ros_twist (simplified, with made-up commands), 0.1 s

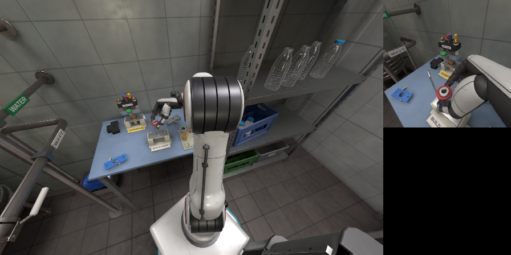R 560 -94 962, 0 67 -75, 100 1 1, 23, tips 21 34 177, 21 93 179, 9 64 89, -14 61 80, -31 59 73. Base. Camera 4 103 1461, 54 -46 -70, -65 -76 0

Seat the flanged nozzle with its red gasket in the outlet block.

twist: {linear: {x: 0.002, y: 0.008, z: -0.089}, angular: {x: 0.00, y: 0.00, z: 0.00}}
gripper: {position: 0.008}
thumb: {thumb_x: 0.000, thumb_y: 0.000, thumb_z: 0.000}
index: {index_x: 0.000, index_y: 0.000, index_z: 0.000}
middle: {middle_x: 0.000, middle_y: 0.000, middle_z: 0.000}
ring: {ring_x: 0.000, ring_y: 0.000, ring_z: 0.000}
little: {little_x: 0.000, little_y: 0.000, little_z: 0.000}
cmd_vel: {linear: {x: 0.000, y: 0.000}, angular: {z: 0.00}}
